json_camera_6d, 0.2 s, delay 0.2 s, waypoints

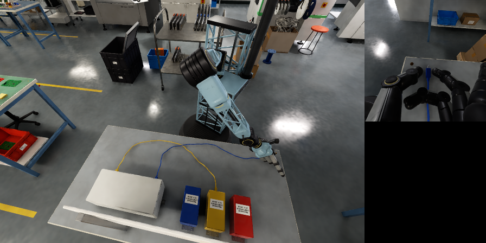R 560 212 936, 77 48 42, -15 78 -61, 20, tips 0 -17 176, 30 126 156, 0 26 178, -30 -25 119. Base. Camera 1712, -2 -63 -78
{"arm": {"position": [0.560, 0.212, 0.936], "rotation": [0.624, -0.406, -0.668, -0.148, 0.777, -0.612], "gripper": 0.020, "thumb": [0.000, -0.017, 0.176], "index": [0.030, 0.126, 0.156], "middle": [0.000, 0.026, 0.178], "ring": [-0.030, -0.025, 0.119]}, "base": [0.000, 0.000, 0.000]}

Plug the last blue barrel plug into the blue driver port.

{"arm": {"position": [0.562, 0.226, 0.946], "rotation": [0.624, -0.410, -0.665, -0.141, 0.778, -0.613], "gripper": 0.020, "thumb": [0.000, -0.017, 0.176], "index": [0.030, 0.126, 0.156], "middle": [0.000, 0.026, 0.178], "ring": [-0.030, -0.025, 0.119]}, "base": [0.000, 0.000, 0.000]}
